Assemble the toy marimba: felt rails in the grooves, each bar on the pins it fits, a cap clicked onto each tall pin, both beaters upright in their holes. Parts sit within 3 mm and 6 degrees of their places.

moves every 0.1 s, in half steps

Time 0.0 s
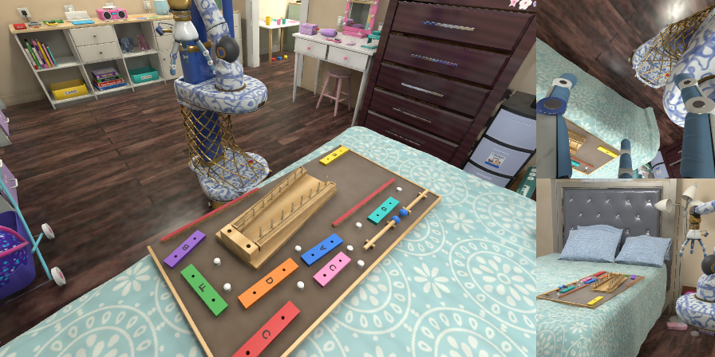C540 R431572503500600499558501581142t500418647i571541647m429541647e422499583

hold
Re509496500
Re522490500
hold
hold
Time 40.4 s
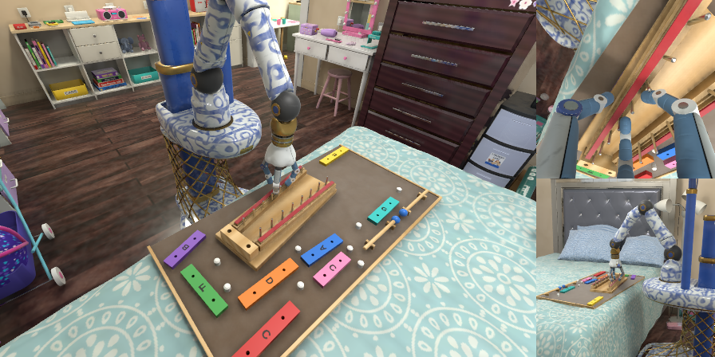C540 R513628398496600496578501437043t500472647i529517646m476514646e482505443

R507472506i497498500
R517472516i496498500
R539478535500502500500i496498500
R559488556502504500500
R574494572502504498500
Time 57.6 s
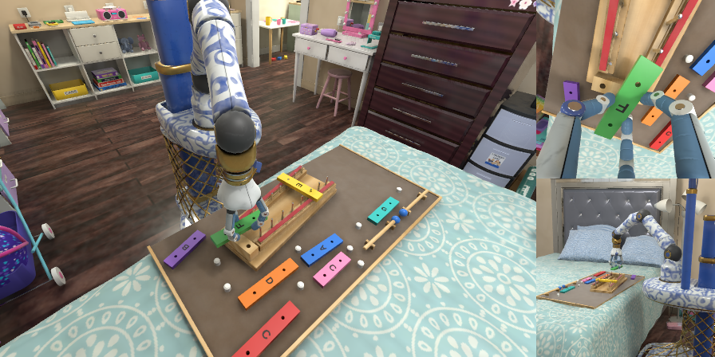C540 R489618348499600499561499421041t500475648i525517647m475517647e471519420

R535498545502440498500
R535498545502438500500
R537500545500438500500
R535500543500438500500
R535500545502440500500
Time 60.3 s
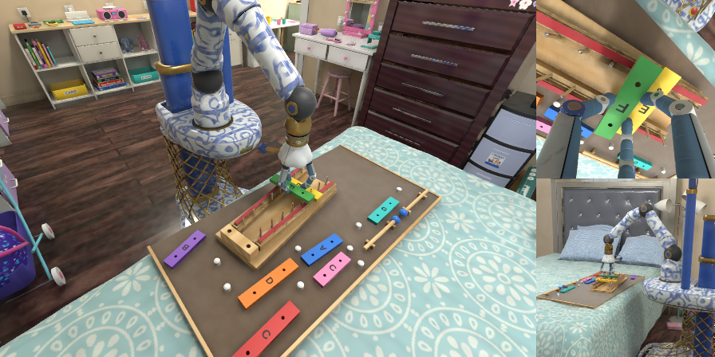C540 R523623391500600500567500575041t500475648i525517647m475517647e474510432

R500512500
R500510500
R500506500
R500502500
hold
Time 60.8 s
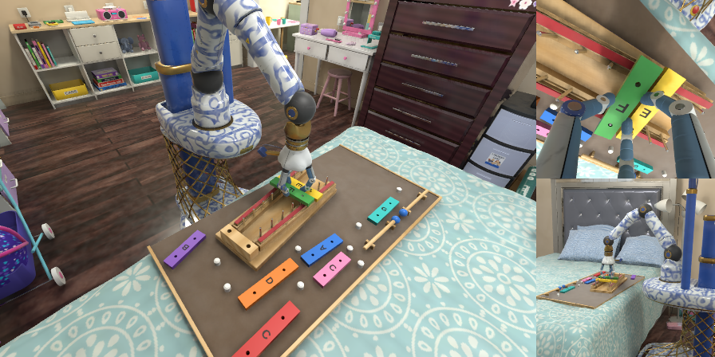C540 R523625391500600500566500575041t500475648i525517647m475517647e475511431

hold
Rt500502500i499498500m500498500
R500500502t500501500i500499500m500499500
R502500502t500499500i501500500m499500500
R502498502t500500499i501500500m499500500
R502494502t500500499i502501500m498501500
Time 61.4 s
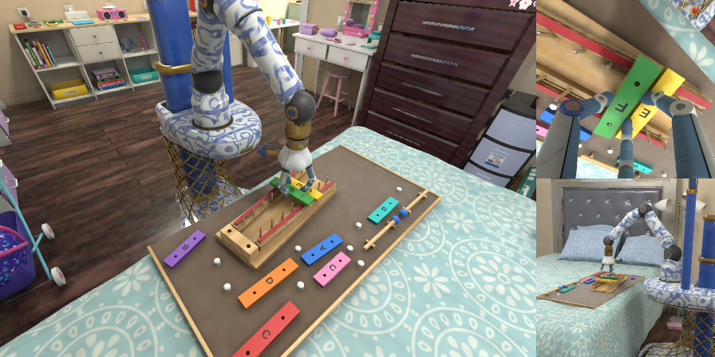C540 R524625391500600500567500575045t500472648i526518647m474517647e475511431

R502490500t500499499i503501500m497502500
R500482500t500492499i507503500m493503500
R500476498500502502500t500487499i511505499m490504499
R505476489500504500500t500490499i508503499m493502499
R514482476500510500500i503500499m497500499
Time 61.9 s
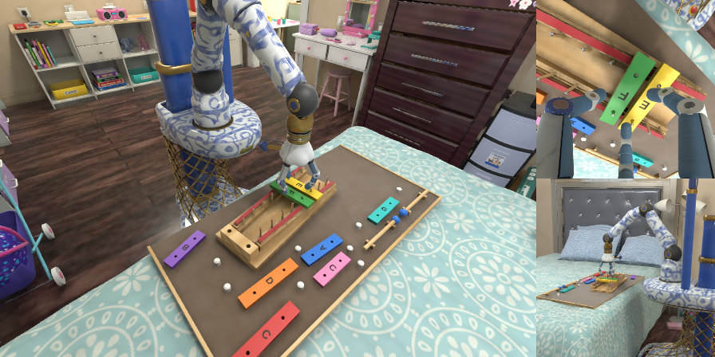C540 R524620389500600500568500573066t500460647i536522646m465521647e474509432

R522490458500528500500i499498500m500499500
R527496445500546500500
R529500435500560500500
R531500437498566500500
R530500441498568500500
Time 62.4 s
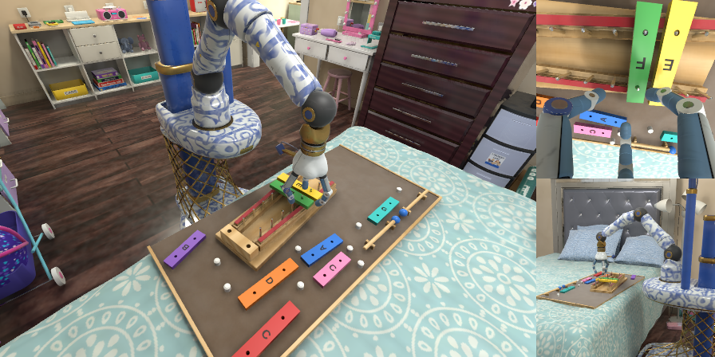C540 R531620376500600500592500539064t500460646i535520647m465520647e481517427

R527500443498570500500
R527502445498570500500
R526504447498568500500
R524506446498568500500
R524512446500570500500
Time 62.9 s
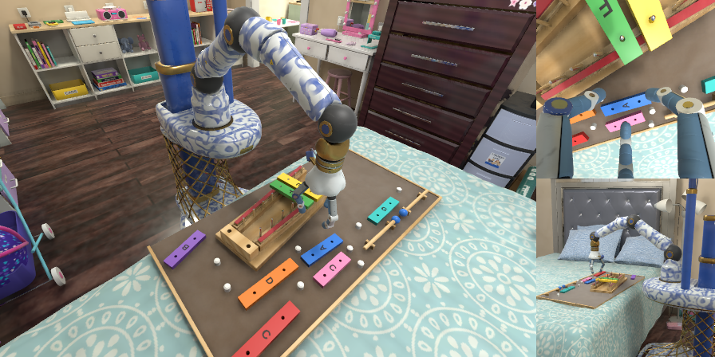C540 R538620360500600500596500471064t500460646i535520647m465520647e490529421

R524520446500570500500
R526530448498568500500
R520542455498564500500
R516552467498556500500
R509550479498540500500
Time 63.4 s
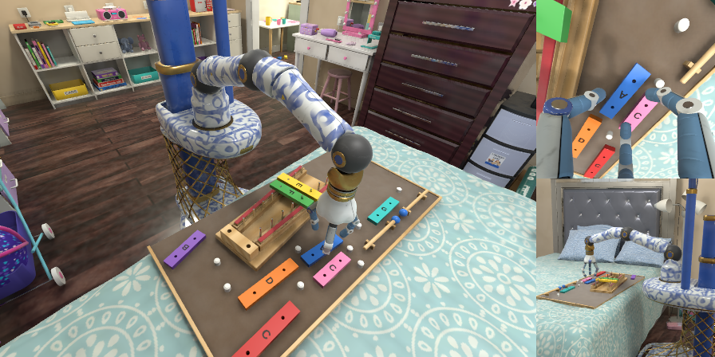C540 R544631349499600500565501424064t500460646i535520647m465520647e498549414

R504540491498524500500
R501522496498512500500
R500508500
hold
hold
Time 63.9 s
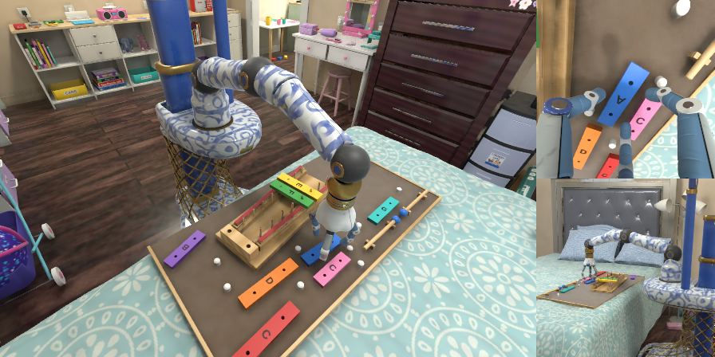C540 R544635349500600500559500419064t500460646i535520647m465520647e499553414

R500510500
R502522502498500498500
R502528502
R500524500
R500516500
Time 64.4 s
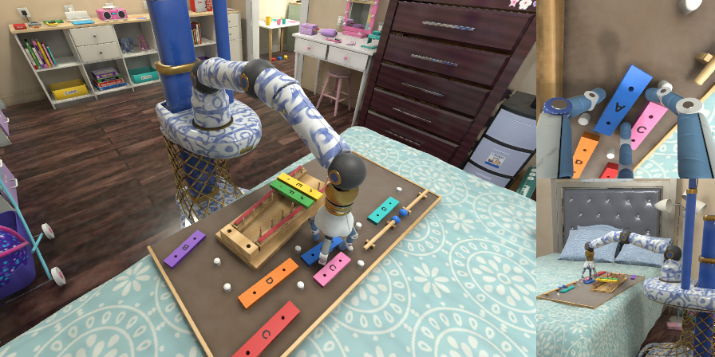C540 R544640349501600499559499419064t500460646i535520647m465520647e499554413

hold
hold
hold
Rt500515501i490494500m510494500
hold
Rt500515500
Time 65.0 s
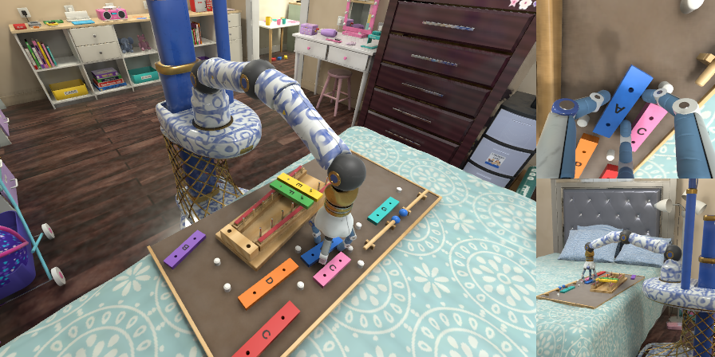C540 R544641349501600499559499419048t500470648i528516647m472517647e499555413

Rt500509499i495497500
Rt500513497i494496499m505496499
Rt500517494i493494498m506493498
Rt500520492i492491497m508490497
Rt500521491i492487496m508487496
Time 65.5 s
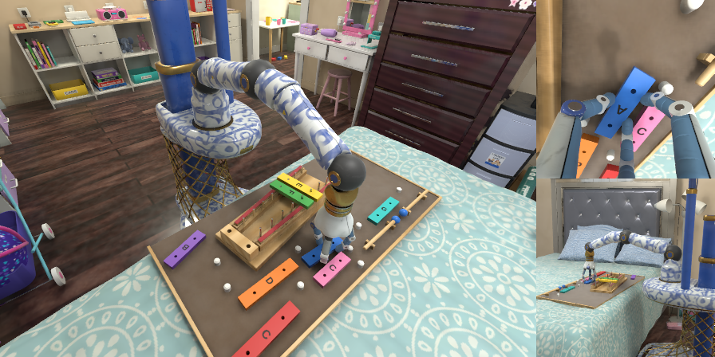C540 R544640349501600499559499419041t500475648i524518647m475518647e499555413

Rt500522489i493484495m508484495
Rt500523488i493481494m509481494
hold
hold
R500482500500496500500t500503499i500497499m500497499
R498464502500490500500t500506499i500495500m500495499
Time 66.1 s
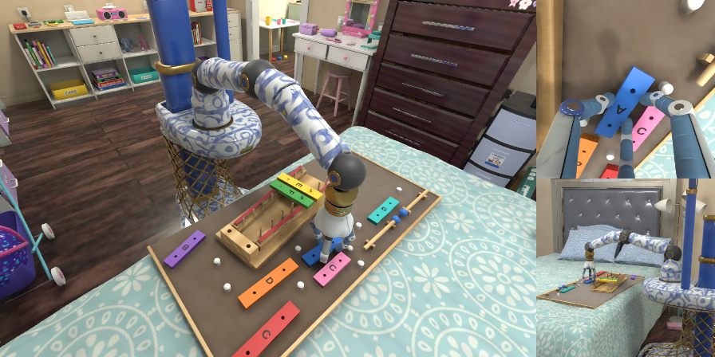C540 R544639349501600499559499420041t500474647i525516647m475517647e499554413

R495446505500474500500t500509498i500493499m500493498
R490436508500458500500t500513496i500490499m501490498
R480436514500446500500t500517494i499489498m501488498
R473444521500442500500t500521491i498488497m502487497
R467456527502440502500
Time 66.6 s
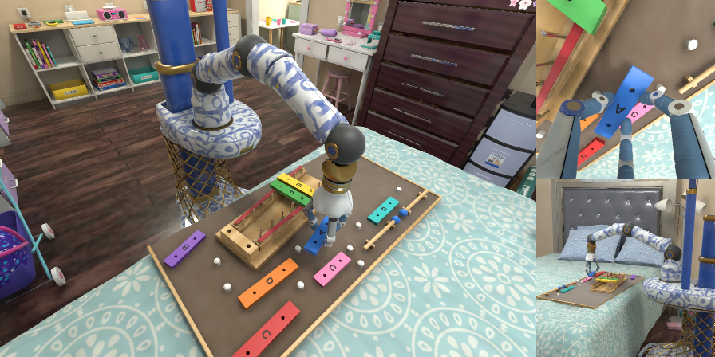C540 R541625352501600499585498448041t500473648i525515647m475515647e494540416

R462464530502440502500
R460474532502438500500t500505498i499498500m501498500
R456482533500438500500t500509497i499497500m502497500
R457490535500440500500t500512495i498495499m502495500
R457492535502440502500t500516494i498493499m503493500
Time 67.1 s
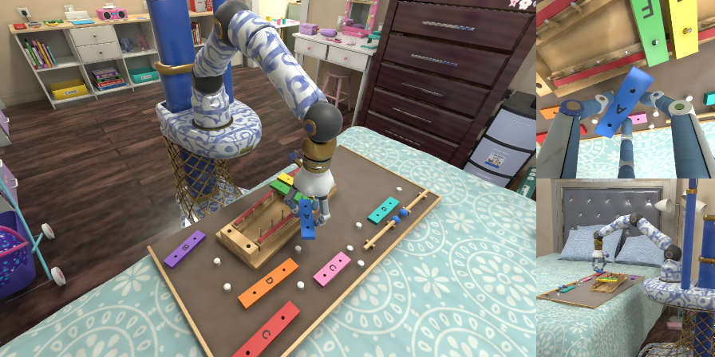C540 R530619360501600499600499501042t500473648i525517647m475517647e484524421

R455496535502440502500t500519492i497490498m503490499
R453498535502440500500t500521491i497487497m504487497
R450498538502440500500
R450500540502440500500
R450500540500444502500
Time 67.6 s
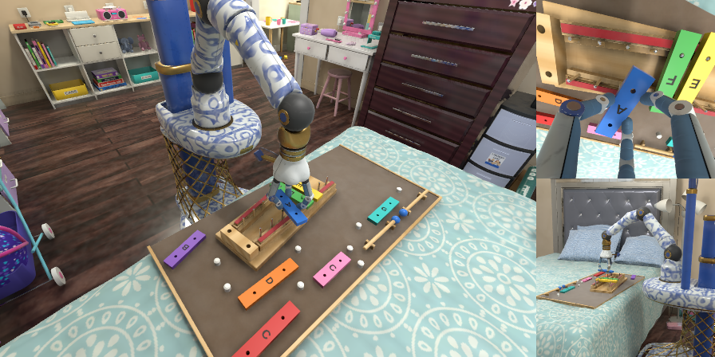C540 R517618370501600499584500554041t500475647i525517647m475517648e473514425

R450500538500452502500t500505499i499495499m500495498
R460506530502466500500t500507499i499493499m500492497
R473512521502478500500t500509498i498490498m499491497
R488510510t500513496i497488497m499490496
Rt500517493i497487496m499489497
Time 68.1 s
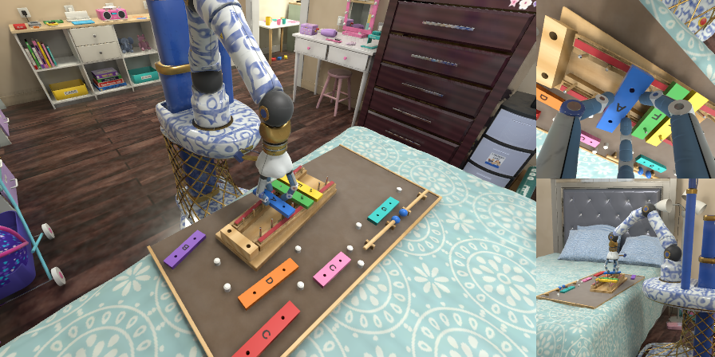C540 R509620377500600499566501575041t500473648i525515647m475515646e467510429

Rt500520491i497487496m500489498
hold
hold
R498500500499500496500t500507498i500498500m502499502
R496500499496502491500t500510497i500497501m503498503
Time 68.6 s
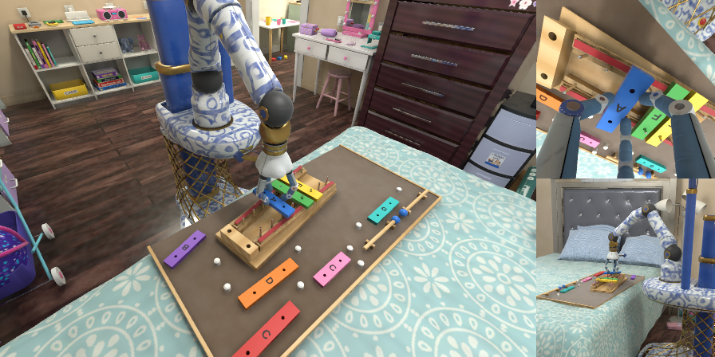C540 R509620377501600499566500575041t500474648i525516646m475515646e466510429

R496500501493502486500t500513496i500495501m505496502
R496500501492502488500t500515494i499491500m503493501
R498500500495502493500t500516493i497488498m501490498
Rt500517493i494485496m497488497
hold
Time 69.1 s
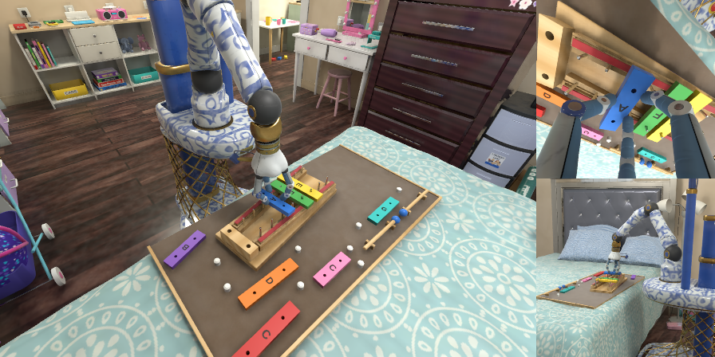C540 R508620376509599495567498574040t500477647i526518649m477518649e463508430

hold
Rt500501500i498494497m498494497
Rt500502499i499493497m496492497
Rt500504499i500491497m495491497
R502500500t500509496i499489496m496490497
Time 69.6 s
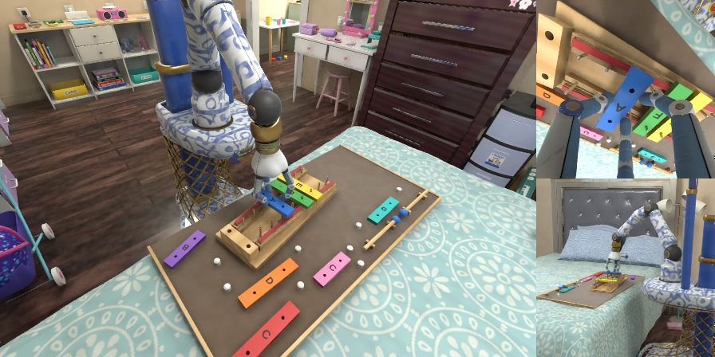C540 R508620376509599495567498574042t500472648i525516646m474514646e463508430

Rt500515495i499489497m499491499
Rt500520492i499489498m502493500
hold
hold
R500500502500498500500t500508498i499499501m503500500
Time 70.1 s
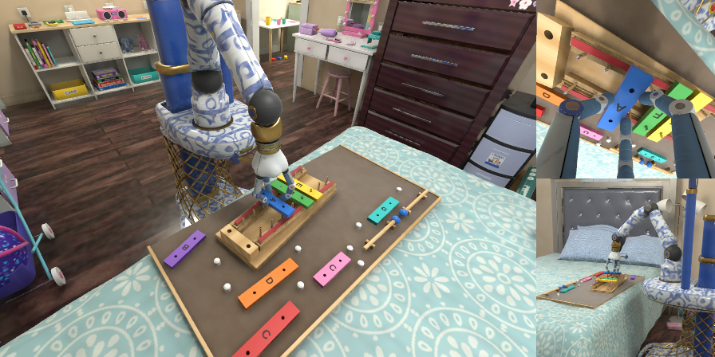C540 R508621376509599495567498574041t500473647i526515646m474515647e463508430

R500500502500496500500t500511497i498498501m504498500
R500500502500496500500t500514496i497497501m505496500
R500506500t500516495i495493500m505492499
R500510500t500516495i493489497m505488497
R500510500i493485495m504484495
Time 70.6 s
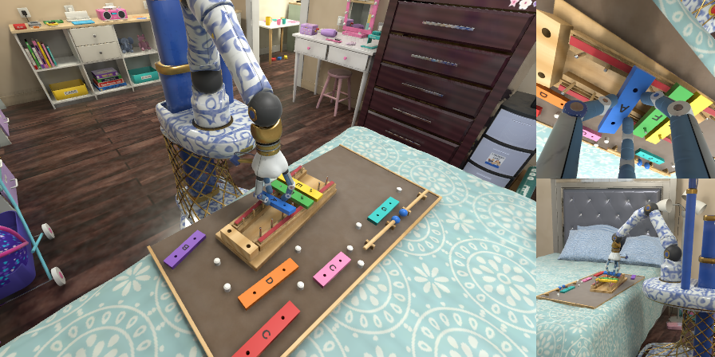C540 R508621377509599495566498575040t500478647i526518649m476519648e463508430

R500510500
R500510500
R500514500t500498499i500494497m500494498
R500500500t500496499i501492497m500491498
Rt500496498i502489497m500488497
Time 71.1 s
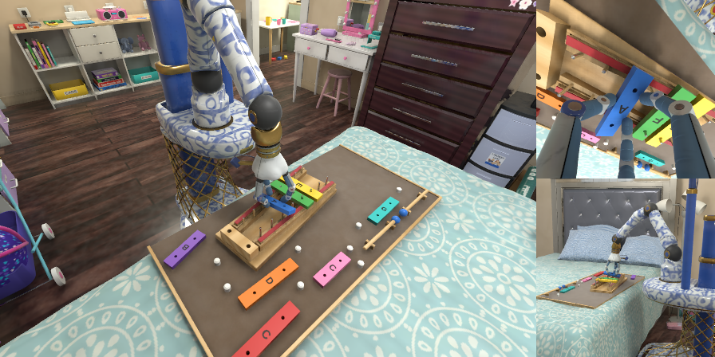C540 R508623377509599495566498575040t500476647i525517647m475517647e463509429

Rt500501497i501489496m500488497
Rt500508497i500491497m500490498
Rt500516497i498495499m500493500
hold
R498496500i497505502m500503502
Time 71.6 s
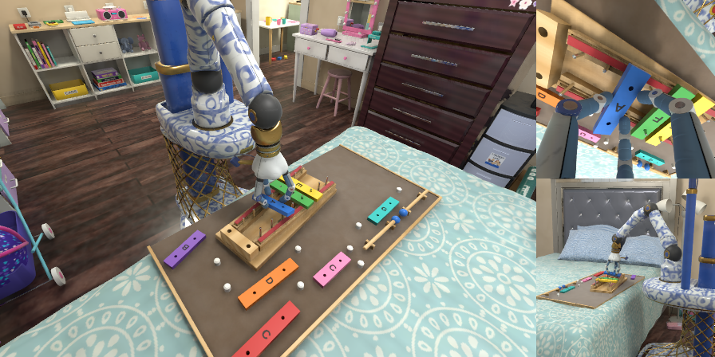C540 R508623377509599495566498575041t500472647i526513646m475513646e463509429

R498490500i497504502m500504501
R500486500i496503502m500503500
R500484500i496496501m500498499
R500488500i497490499m501493498
Ri499484496m502488496
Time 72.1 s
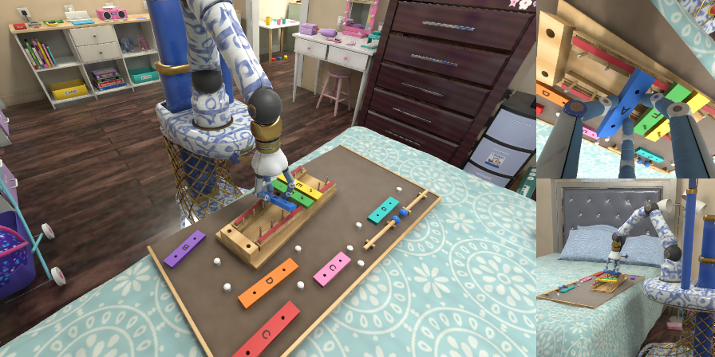C540 R508620377509599495566498575039t500480646i524520649m475519647e463507431

R500498500
hold
Ri500496497m500495501
R498500498505500497500i500497497m500494501
R499500496512500494500i500496497m500492502
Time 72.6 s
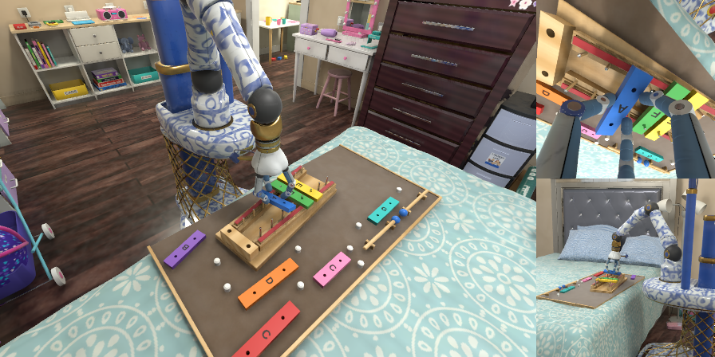C540 R508620377509599496566497575040t500476647i525517647m475516647e462508430

R497500493518498492500i499493497m501490500
R497502493523498491500i499489498m501488499
R495502493525500489500i498487499m501487496
R495502493525500489500
R495502493525498491500
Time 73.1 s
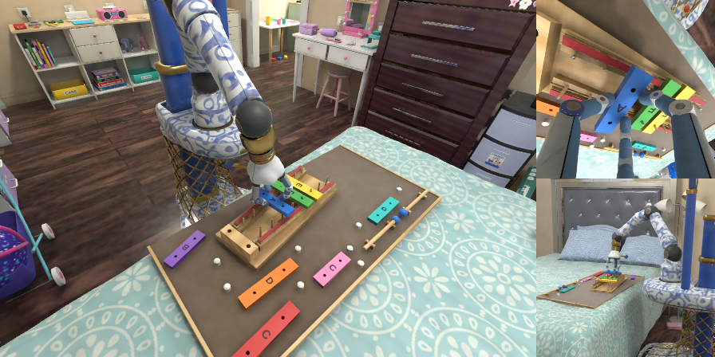C540 R507620376516598513564479574040t500474647i525515646m475514648e457514421

R497504493523498491500
R497502495516500493500
R498500498507500495500
hold
hold
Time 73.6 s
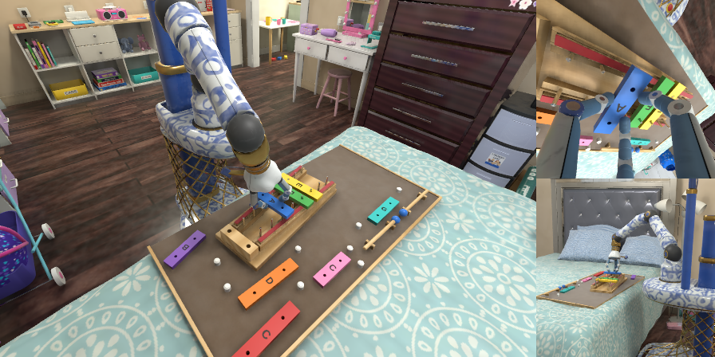C540 R507620375522594527562465570040t500473648i525515647m475513647e454520416

hold
R502500502498500500500
R503500505494498501500
R503504507494498501500
R501506504496500501500
R500510500
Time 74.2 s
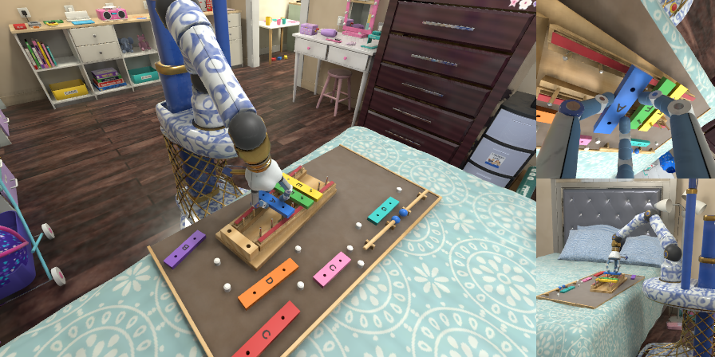C540 R507621376521595524562468572040t500473648i525515647m475513647e455518418

R500510500
R500512500
R500510500
R500510500
R500510500
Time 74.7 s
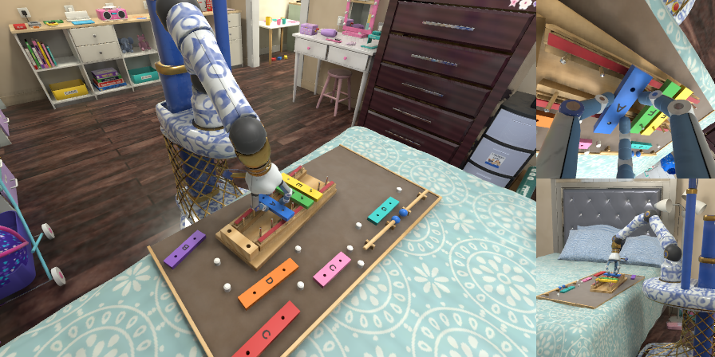C540 R507624376521595524562468572040t500473648i525515647m475513647e455520416

R500510500
R500510500
R500508500
hold
hold
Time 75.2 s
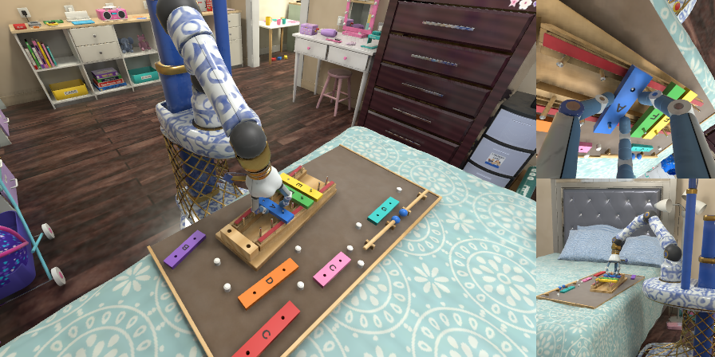C540 R508627376521595524562468572040t500473648i525515647m475513647e455521416

hold
Rt500506498i500499500m500501500
Rt500499500i501500500m499500500
R502498502i501500500m499500500
Rt500498500i502500500m498500500
R502494502t500498500i502501500m498501500
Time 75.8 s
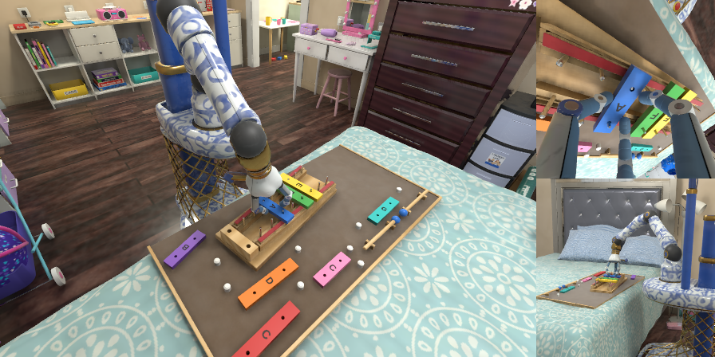C540 R508626376521595523562468572044t500471648i526515647m473514648e455520416

R502490502t500498500i503502500m497502500
R500482502t500491499i507504500m494504500
R502476500t500488498i508505499m493505499
R510472500500502500500t500491499i505503500m495504499
R526470502500508502500t500498499
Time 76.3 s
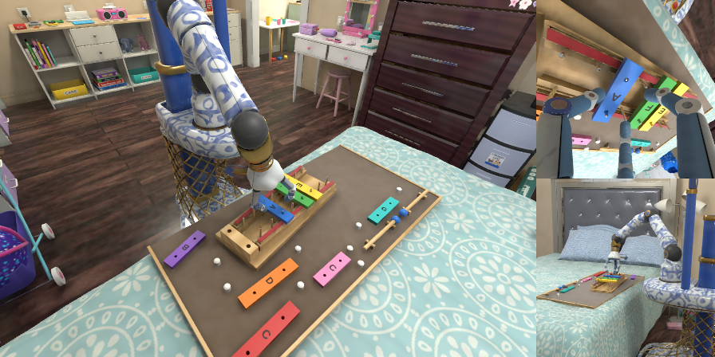C540 R509621376521595523563469571063t500459647i534520647m466519647e455518418

R560478505497522503500
R592488509495538505500t500502500
R615496509491552504500
R623500511489562502500
R624500512490570498500
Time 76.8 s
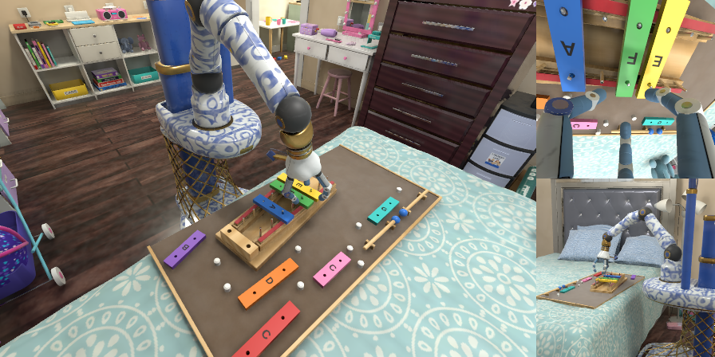C540 R533618378524596510585474546062t500461646i534520647m466520647e470516423

R624500512491574496500
R623498511492576492500
R621498511490576488500
R619500510491576484500
R623502509492574480500
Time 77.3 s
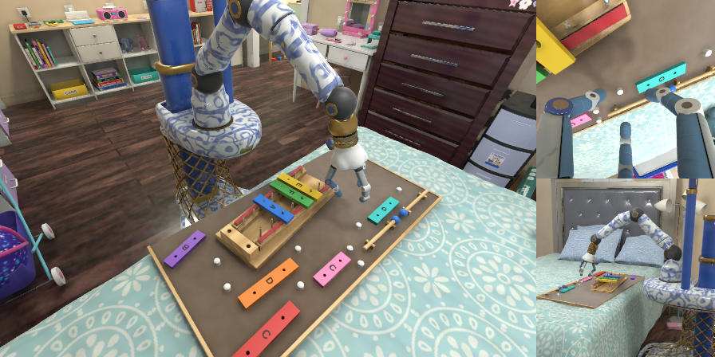C540 R568618380531593482591466478062t500461646i534520647m466520647e492517434

R625506510495570478500
R623512509495566476500
R611530509495558476500
R592548509495548476500
R556554505496532483500
